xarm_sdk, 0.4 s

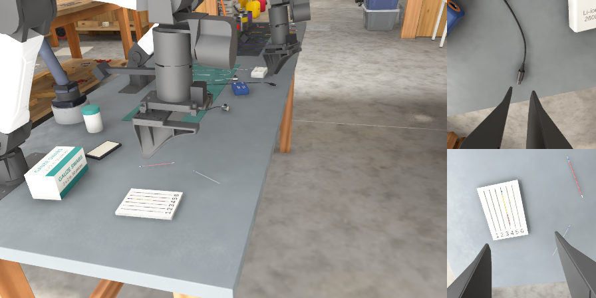R 399 -298 115, -7 0 -100, -8 100 0, 75. L 527 339 47, 15 -9 -98, 50 86 -1, 22. Camera 666 -791 403, -24 84 -49, 97 25 -5
right.set_servo_cartesian([398.8, -297.8, 115.4, 179.8, -4.0, -175.6])
right.set_gripper_position(850)
left.set_servo_cartesian([526.5, 338.9, 46.5, -179.6, 10.1, 149.8])
left.set_gripper_position(252)

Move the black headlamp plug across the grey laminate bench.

left.set_servo_cartesian([526.3, 338.6, 30.6, -179.5, 9.9, 150.0])
